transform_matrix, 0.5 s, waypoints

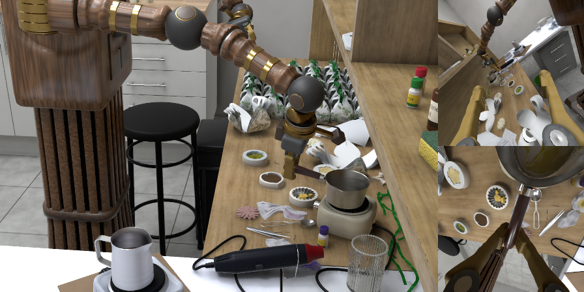R 600 -334 115, -8 27 -96, -32 -92 -23, 6. L 436 175 259, -5 -99 -16, -92 11 -38, 100. Camera 541 -1435 704, -8 90 -44, 100 9 1
right matrix: 0.946 -0.315 -0.079 0.600 -0.284 -0.920 0.269 -0.334 -0.158 -0.232 -0.960 0.115; gripper: 0.006
left matrix: -0.394 -0.918 -0.047 0.436 -0.129 0.105 -0.986 0.175 0.910 -0.382 -0.160 0.259; gripper: 0.100

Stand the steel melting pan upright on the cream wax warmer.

right matrix: 0.952 -0.297 -0.080 0.601 -0.266 -0.925 0.270 -0.329 -0.154 -0.236 -0.960 0.112; gripper: 0.000
left matrix: -0.394 -0.918 -0.046 0.436 -0.131 0.105 -0.986 0.175 0.910 -0.383 -0.162 0.259
